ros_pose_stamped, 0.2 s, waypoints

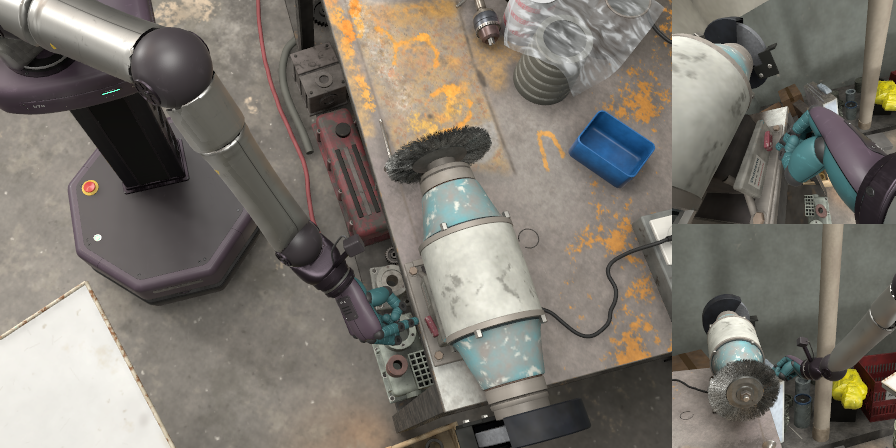R 628 485 948, 17 83 -54, 98 -21 -1, 0, tips 21 44 80, 18 48 125, 6 44 75, -10 40 66, -22 39 59. Camera 813 302 2088, -32 9 -94, 25 97 1
pose: {position: {x: 0.6282, y: 0.4848, z: 0.9483}, orientation: {x: -0.682, y: -0.550, z: -0.373, w: 0.305}}
gripper: {position: 0.0000}
thumb: {thumb_x: 0.0213, thumb_y: 0.0445, thumb_z: 0.0803}
index: {index_x: 0.0175, index_y: 0.0478, index_z: 0.1246}
middle: {middle_x: 0.0061, middle_y: 0.0439, middle_z: 0.0747}
ring: {ring_x: -0.0102, ring_y: 0.0398, ring_z: 0.0661}
little: {little_x: -0.0220, little_y: 0.0386, little_z: 0.0595}

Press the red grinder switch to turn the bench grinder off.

pose: {position: {x: 0.6270, y: 0.4977, z: 0.9470}, orientation: {x: -0.682, y: -0.550, z: -0.373, w: 0.305}}
thumb: {thumb_x: 0.0212, thumb_y: 0.0446, thumb_z: 0.0804}
index: {index_x: 0.0168, index_y: 0.0484, index_z: 0.1247}
middle: {middle_x: 0.0060, middle_y: 0.0439, middle_z: 0.0746}
ring: {ring_x: -0.0101, ring_y: 0.0399, ring_z: 0.0667}
little: {little_x: -0.0221, little_y: 0.0384, little_z: 0.0601}
